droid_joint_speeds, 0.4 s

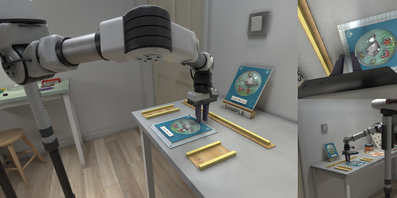R joints 28 99 -110 90 -81 71 128, 775 140 21, 0 0 -100, -93 -37 0, 22. Torso joints 654. Base. Camera 564 -495 357, 0 94 -34, 100 -3 -8

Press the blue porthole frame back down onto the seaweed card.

[0.02, 0.05, 0.04, 0.02, 0.05, 0.04, 0.00, 0.80, -0.001, 0.000, 0.000, 0.000]
